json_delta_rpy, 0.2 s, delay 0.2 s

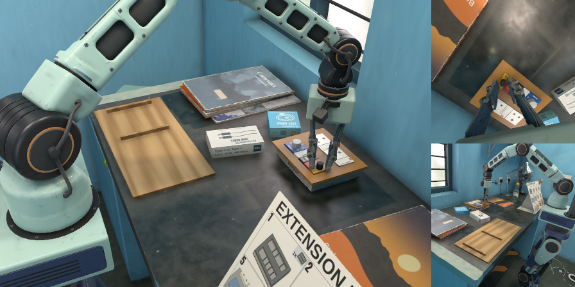R 618 50 71, 0 0 -100, -81 59 0, 25. Base. Camera 63 -614 705, 32 75 -58, 92 -40 0

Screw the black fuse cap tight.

{"arm": {"rotation": {"roll": 0.0, "pitch": 0.0, "yaw": 16.9}}}
